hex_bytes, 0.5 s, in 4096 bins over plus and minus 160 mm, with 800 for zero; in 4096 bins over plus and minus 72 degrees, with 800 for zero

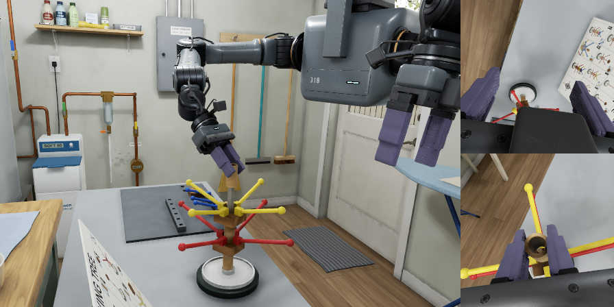R 18 242 808, 55 68 -48, -66 0 -76, 26. L 262 117 486, -15 99 -1, -84 -13 -53, 94. Base. Camera 550, 1 24 97, 100 -4 0

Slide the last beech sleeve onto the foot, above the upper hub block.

6887FC969800800800FFF800800800800800800000800800800
